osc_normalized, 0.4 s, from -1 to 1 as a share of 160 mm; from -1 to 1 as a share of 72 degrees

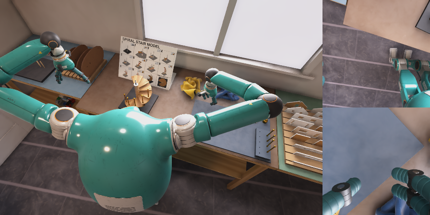R 380 -417 144, 11 -16 -98, 87 49 2, 38, tips 0 -28 145, 12 27 146, -12 27 146. L 321 331 326, 0 0 -100, 0 -100 0, 126, tips 0 75 145, 12 -74 147, -12 -74 147. Base. Camera -289 -164 992, 57 3 -82, 6 -100 0

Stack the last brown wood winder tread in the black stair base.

[-0.086, -0.667, -0.205, 0.000, 0.005, -0.266, 0.40, 0.000, 0.000, 0.000, 0.000, 0.000, 0.000, 0.000, 0.000, 0.000, 0.000, 0.000, 0.000, 0.000, 0.000, 0.000, -1.00, 0.000, 0.000, 0.000, 0.000, 0.000, 0.000, 0.000, 0.000, 0.000, 0.000, 0.000, 0.000]
